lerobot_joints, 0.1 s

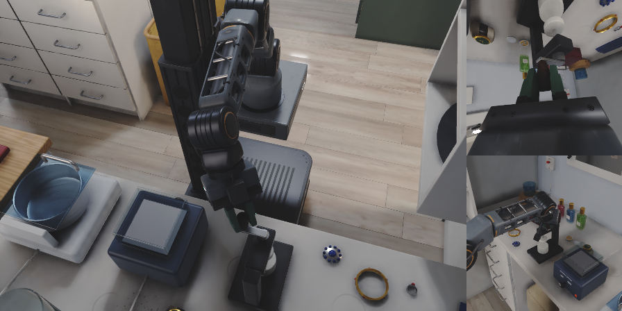R joints 83 28 66 22 57 -41, 199 -594 1073, 38 -43 -82, 76 65 0, 22. Torso joints 393. Camera 335 -916 1749, -24 55 -80, 95 32 -7
{"j1.pos": 82.5, "j2.pos": 28.0, "j3.pos": 66.4, "j4.pos": 22.3, "j5.pos": 57.3, "j6.pos": -40.7, "grip.pos": 23, "t1.pos": 393.3}

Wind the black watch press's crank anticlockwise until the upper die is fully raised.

{"j1.pos": 82.6, "j2.pos": 27.6, "j3.pos": 67.2, "j4.pos": 22.4, "j5.pos": 56.3, "j6.pos": -40.6, "grip.pos": 40, "t1.pos": 393.3}
